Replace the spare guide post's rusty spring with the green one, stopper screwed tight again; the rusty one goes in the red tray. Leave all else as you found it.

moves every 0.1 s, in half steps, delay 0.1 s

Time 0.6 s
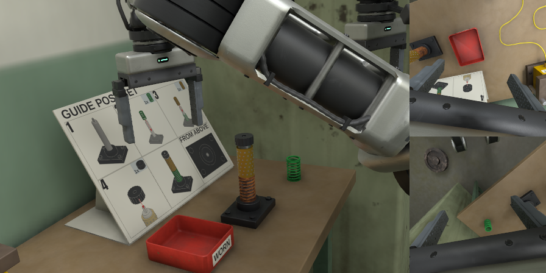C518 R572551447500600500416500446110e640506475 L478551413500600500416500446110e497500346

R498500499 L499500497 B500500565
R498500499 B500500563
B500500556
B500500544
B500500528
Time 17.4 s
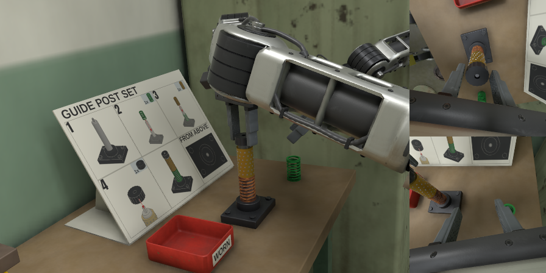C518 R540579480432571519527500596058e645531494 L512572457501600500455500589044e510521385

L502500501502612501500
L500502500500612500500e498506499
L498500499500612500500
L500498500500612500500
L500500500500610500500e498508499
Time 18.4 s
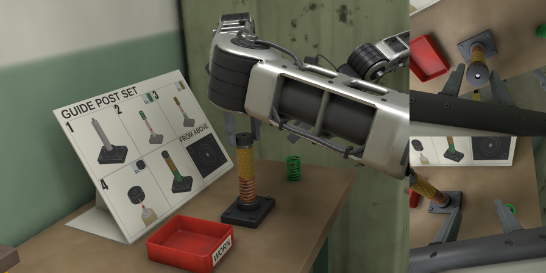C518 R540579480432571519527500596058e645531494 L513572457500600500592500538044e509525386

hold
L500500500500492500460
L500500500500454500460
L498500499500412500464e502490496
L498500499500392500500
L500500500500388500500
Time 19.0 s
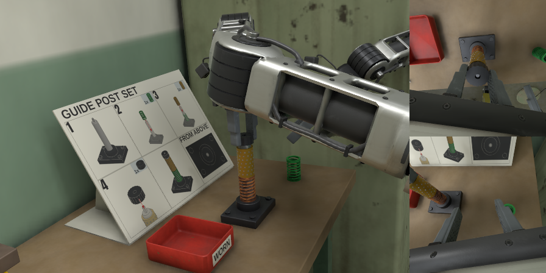C518 R541579480432571519527500596058e645531494 L513572457500600500568500574036e509524385

L500500500500388500500e503488499
L500500500500388500500
L500500500500388500500
L500500500500388500500e503490499
L500500500500388500500
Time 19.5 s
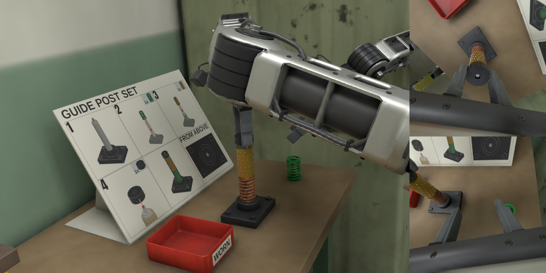C518 R540579480432571519527500596058e645530494 L512572457500600500470500595036e510522385

L499500502500388500500
L499500502500388500500e506486500
L499500502500388500500
L499500502500388500500
L499500502500388500500e506488500
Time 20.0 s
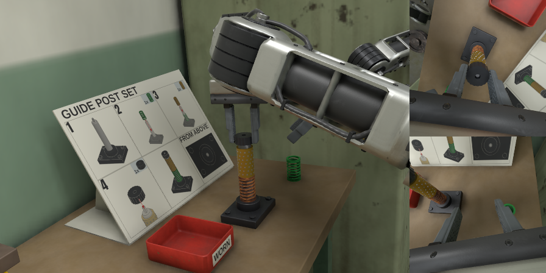C518 R541579480432571519527500596058e645530494 L513572457500600500402500522036e511519385

L499500502500388500500
L499500502500388500500e508486501
L497500501500388500500
L497500501500388500500e510484502
L497500501500388500500
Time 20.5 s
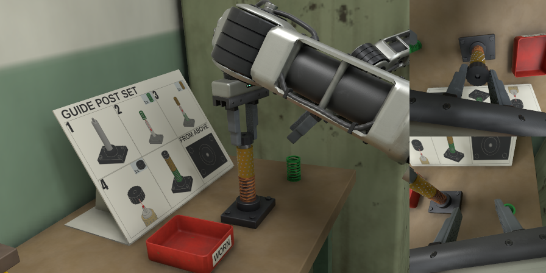C518 R541579480432571519527500596058e645531494 L513572457500600500432500427036e512516385

L497500501500388500500
L497500501500388500500e510486502
L497500501500388500500
L497498501500388500500
L497498501500388500500e514482502
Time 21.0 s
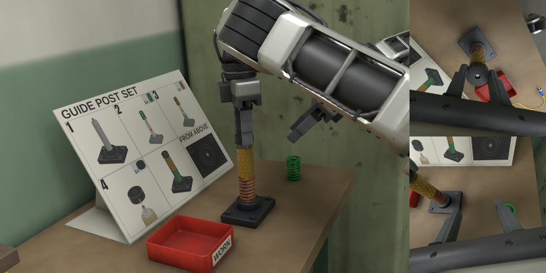C518 R541579480432571519527500596058e645530494 L513572457500600500529500404036e515512385

L497496501500388500500
L497494501500396500500
L498494499500434500500
L498494499500474500500
hold
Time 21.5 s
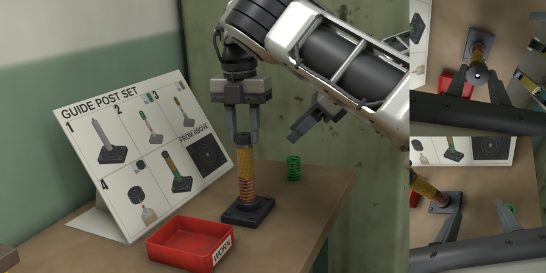C518 R540579480432571519527500596058e645530494 L513572457500600500589500455036e517509386

hold
L498496499500548500510e498502499
L498498499500594500508
L500502500500612500500
L500504500500612500500e487516499
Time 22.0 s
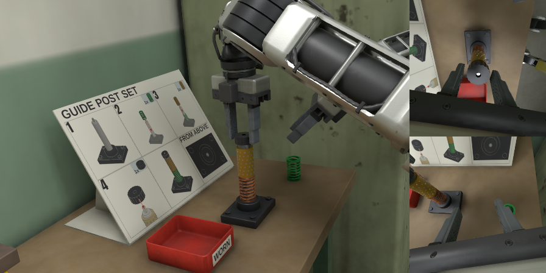C518 R540579480432571519527500596058e645530494 L512571457500600500562500422043e517510385

L502502501498612499500
L503502499498612499500e493512501
L500502500500610500500
L500500500500610500500
L500500500500612500500e494512500
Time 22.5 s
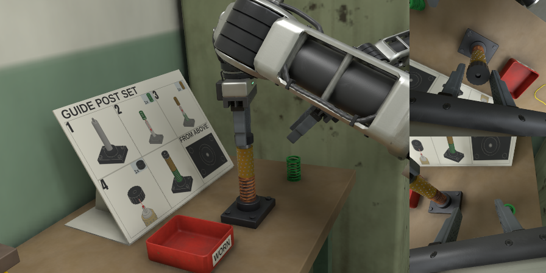C518 R540579480432571519527500596058e645530494 L512572457500600500464500407044e514514385

L500500500500612500500
L500500500500612500500
L500502500500612500500e494512500
L500500500500612500500
L500500500500612500500
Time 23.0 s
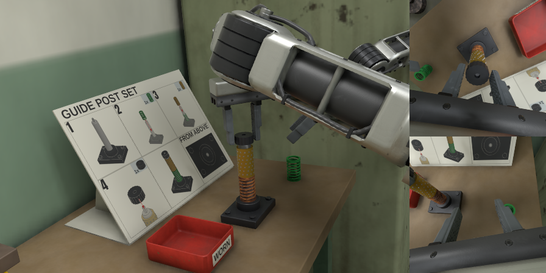C518 R540579480432571519527500596058e645531494 L512572457500600500400500495044e511518385

L500500500500610500500e496510500
L500502500500610500500
L500500500499612502500
L500500500500612500500e497508501
L500500500500612500500
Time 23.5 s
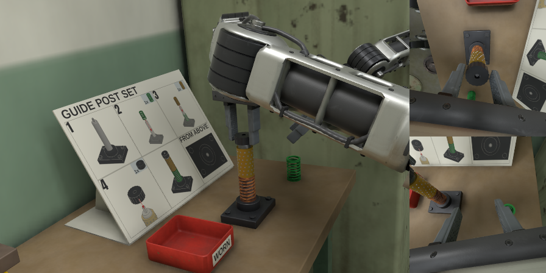C518 R540579480432571519527500596058e645530494 L512572457500600500437500578044e510521385

L500500500500612500500
L500500500500612500500e499506502
L500500500500612500500
L500500500500612500500
L500500500500612500500e498506499
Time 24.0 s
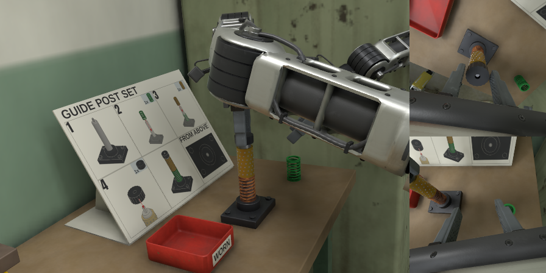C518 R540579480432571519527500596058e645531494 L512572457500600500545500589044e509524386

L500500500500612500500
L500500500502604501500
L500500500500564500500
L500500500500524500500
hold
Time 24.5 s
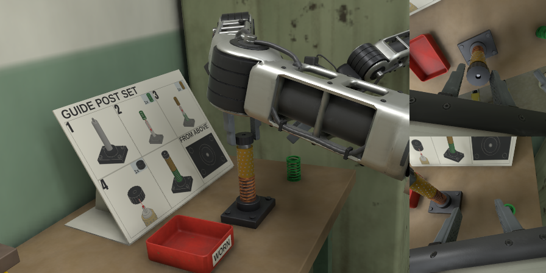C518 R540579480432571519527500596058e645531494 L512572457500600500592500539044e509525386

hold
L498500499500452500460e502490496
L498500499500406500460
L498500499500388500464
L500500500500388500500e503490499
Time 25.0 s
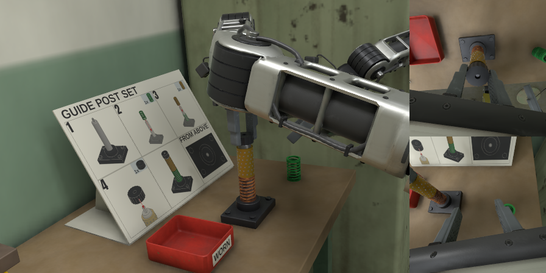C518 R541579480432571519527500596058e645531494 L513572457500600500568500574036e509524385

L500500500500388500500
L500500500500388500500
L500500500500388500500e504490502
L500500500500388500500
L500500500500388500500
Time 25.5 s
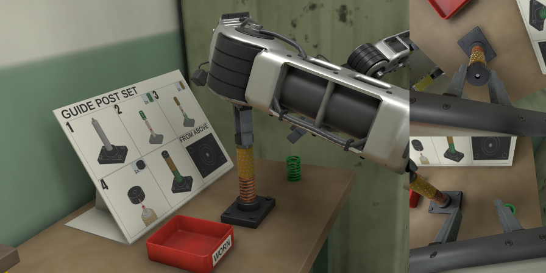C518 R540579480432571519527500596058e645530494 L512572457500600500470500595036e510522385

L499498502500388500500e505488498
L499498502500388500500
L499498502500388500500e506486500
L499498502500388500500
L499498502500388500500e507486499
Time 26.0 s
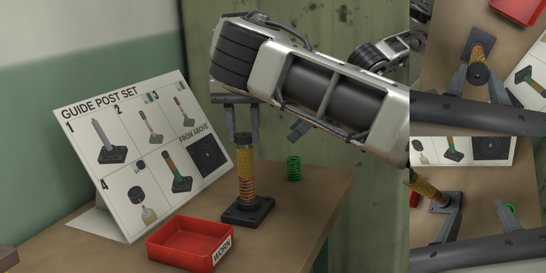C518 R540579480432571519527500596058e645530494 L513572457500600500401500512036e511519385

L499498502500388500500
L499498502500388500500
L497498501500388500500e508486501
L497498501500388500500
L497498501500388500500
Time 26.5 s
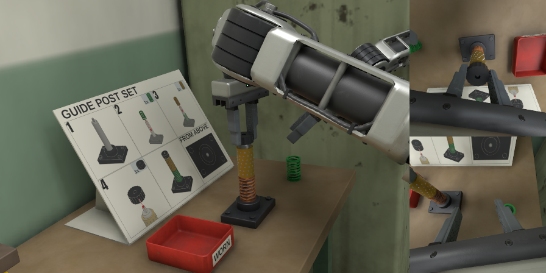C518 R541579480432571519527500596058e645531494 L513572457500600500432500427036e512516385

L497498501500388500500e510484502
L497498501500388500500
L497498501500388500500
L497498501500388500500e513482501
L497496501500388500500
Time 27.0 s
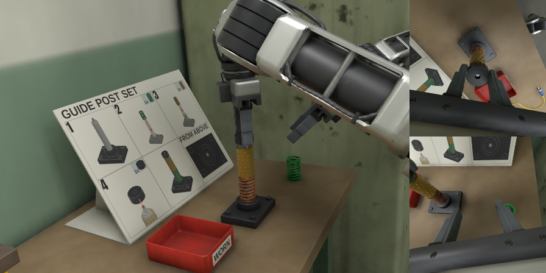C518 R540579480432571519527500596058e645531494 L513572457500600500529500404036e514513385

L497494501500388500500
L497494501499396502500e514484502
L498494499500434500500
L498494499500476500500
hold
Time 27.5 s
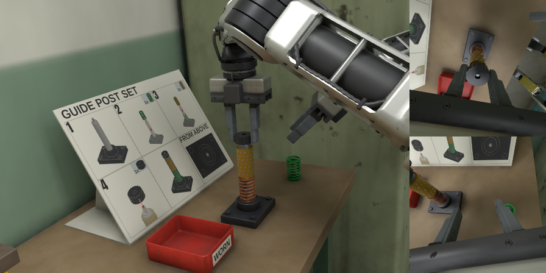C518 R540579480432571519527500596058e645530494 L513572457500600500589500455036e517509385

hold
L498494499500546500510
L498496499500592500508e492510499
L500502500500610500500
L502506501499612502500
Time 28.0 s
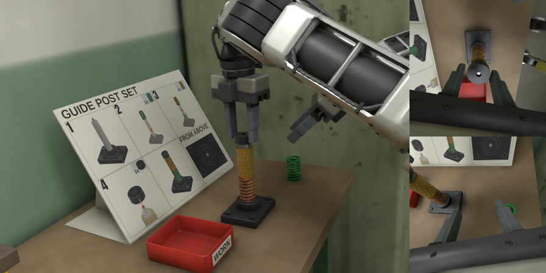C518 R540579480432571519527500596058e645530494 L512571457500600500562500422044e516510385

L500504500500612500500e491514501
L501502498498612499500
L500500500500612500500
L500500500500612500500e492514499
L500500500500612500500
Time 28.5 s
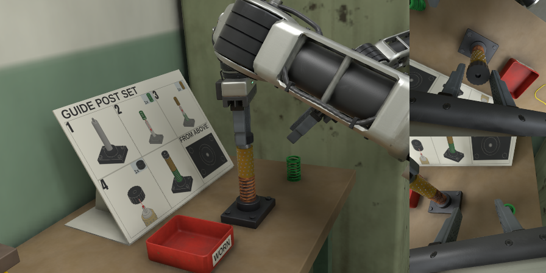C518 R540579480432571519527500596058e645531494 L512571457500600500463500407044e513514385

L502500501500612500500
L500502500500610500500e494510500
L500500500500610500500
L500500500500612500500
L500500500499612502500e496510498
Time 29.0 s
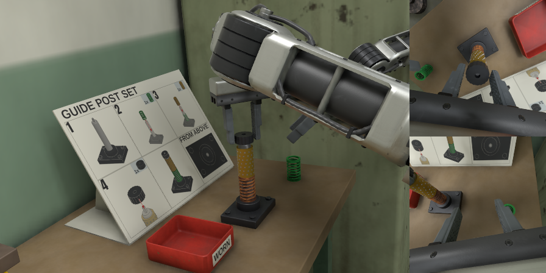C518 R540579480432571519527500596058e645530494 L513571457500600500401500485044e512517385

L500500500499612502500
L502500501500612500500
L500502500500612500500e496510500
L498500499500612500500
L500500500500612500500e498506499
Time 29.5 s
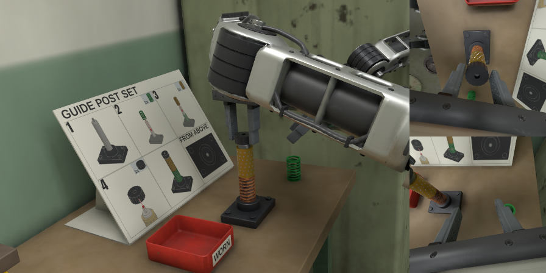C518 R540579480432571519527500596058e645530494 L512572457500600500437500578044e510521385

L500500500500610500500
L500500500500610500500
L500500500500612500500e497506501
L500500500500612500500
L500498500500612500500
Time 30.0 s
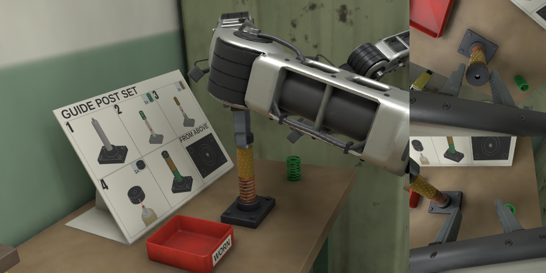C518 R540579480432571519527500596058e645530494 L512571457500600500545500589044e509523385

L500500500500612500500e498506499
L500500500500604500500
L500500500500566500500
hold
hold
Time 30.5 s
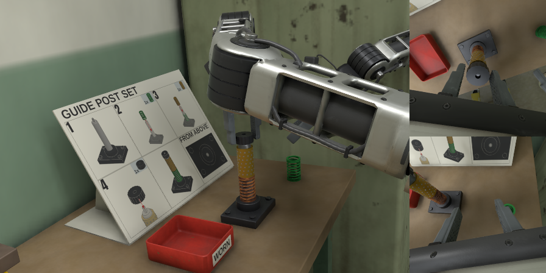C518 R540579480432571519527500596058e645530494 L512571457500600500592500538044e509525386

hold
L500500500500454500460
L500500500500408500460e503490499
L498500499500390500490
L500500500500388500490
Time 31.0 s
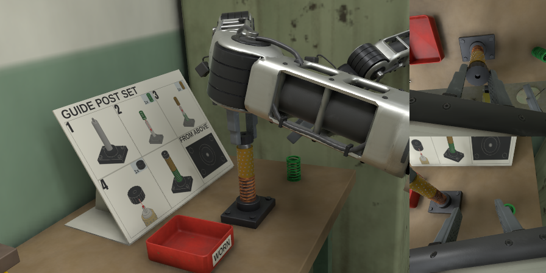C518 R541579480432571519527500596058e645530494 L513571457500600500568500574036e509524385

L500500500500388500490e503490499
L500500500500388500500
L500500500500388500500
L500500500500388500500e504488500
L500500500500388500500
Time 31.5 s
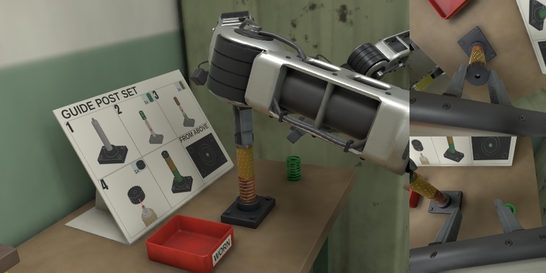C518 R540579480432571519527500596058e645530494 L512571457500600500470500595036e510522385

L499500502500388500500
L499500502500388500500e506488502
L499500502500388500500
L499500502500388500500
L499500502500388500500e506486500
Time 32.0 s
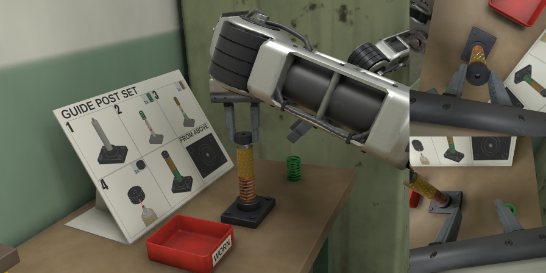C518 R540579480432571519527500596058e645530494 L513571457500600500403500522036e511519385

L499500502500388500500
L499500502500388500500
L497500501500388500500e508486501
L497500501500388500500
L497500501500388500500
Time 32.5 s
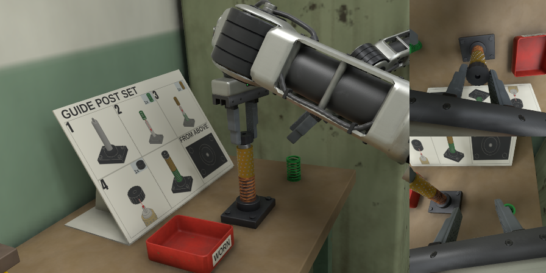C518 R541579480432571519527500596058e645530494 L513571457500600500432500427036e512516385

L497500501500388500500e510486502
L497500501500388500500
L497500501500388500500
L497498501500388500500e513482501
L497498501499388502500
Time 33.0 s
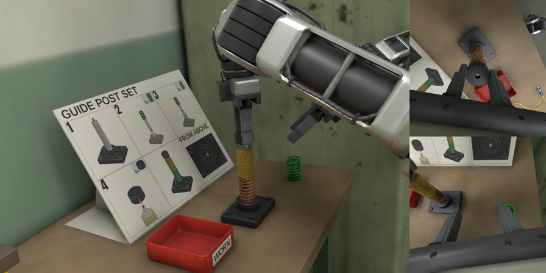C518 R540579480432571519527500596058e645531494 L513571457501600500539500408036e515512385

L497496501499388502500
L497494501500394500500e513482501
L498494499500434500500
L498494499499476502500
hold
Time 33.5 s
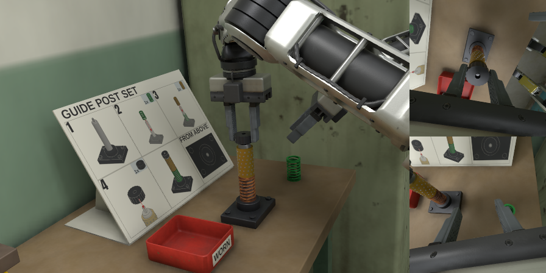C518 R540579480432571519527500596058e645530494 L513571457500600500590500455036e517508385

hold
L498496499500546500510
L498498499500592500508
L500502500500610500500e490514498
L502506501500612500500
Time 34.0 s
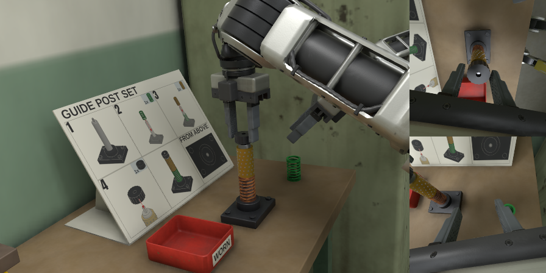C518 R540579480432571519527500596058e645530494 L512571457500600500563500422044e516510385

L502502501500614500500
L501502498500612500500e491512501
L500500500500612500500
L500500500500612500500
L500502500500612500500e493514501
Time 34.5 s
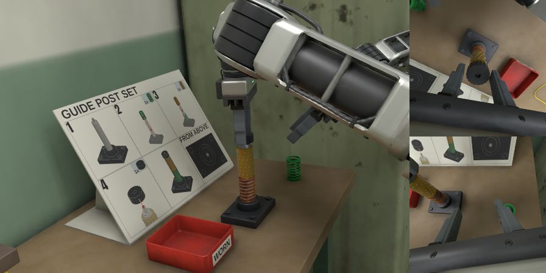C518 R541579480432571519527500596058e645531494 L512571457500600500454500411044e513515385

L500502500500612500500
L500500500499612502500
L500500500499610502500e496510500
L500500500500610500500
L500500500500612500500e496508500
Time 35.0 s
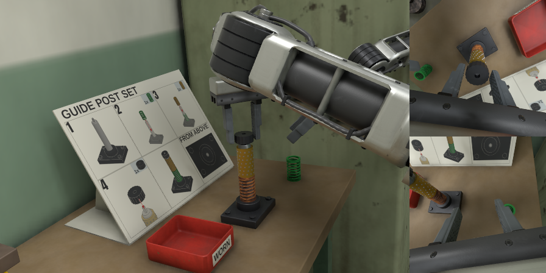C518 R540579480432571519527500596058e645531494 L512571457500600500401500484044e512518385

L500500500500612500500
L502500501500612500500
L500500500500612500500e497508501
L498500499500612500500
L500500500499612502500
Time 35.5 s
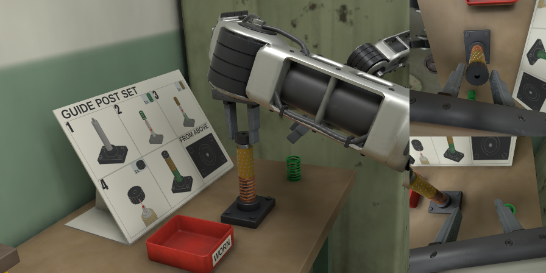C518 R540579480432571519527500596058e645531494 L512571457500600500446500584044e510521385

L500500500500610500500e497508501
L500500500500612500500
L500500500500612500500
L500502500500612500500e499506502
L500500500500612500500
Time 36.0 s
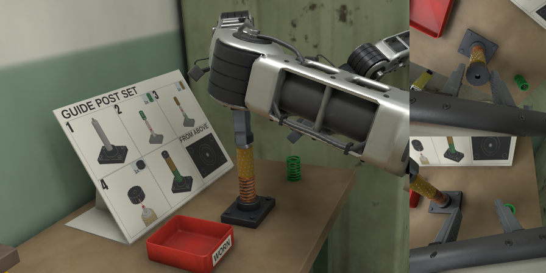C518 R540579480432571519527500596058e645530494 L512571457500600500536500593044e509523385

L500498500502612501500
L500500500500604500500
L500500500500564500500e500500500
L500500500500524500500
L500500500
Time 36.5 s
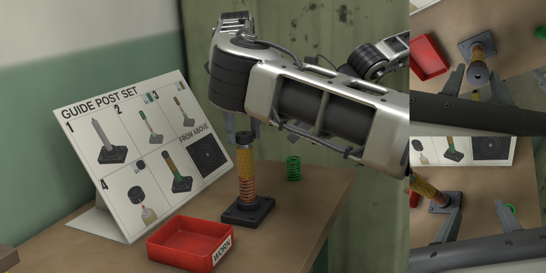C518 R540579480432571519527500596058e645531494 L512571457500600500592500539044e509525386

hold
hold
hold
L500500500500452500460
L500500500500406500460
L500500500500390500464e503490499
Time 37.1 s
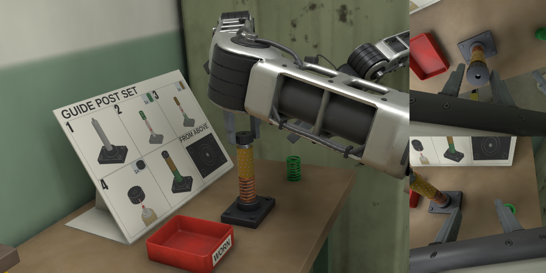C518 R540579480432571519527500596058e645531494 L513571457500600500587500550036e509525386

L500500500500388500500
L500500500500388500500
L500500500500388500500e503488499
L500500500500388500500
L500500500500388500500
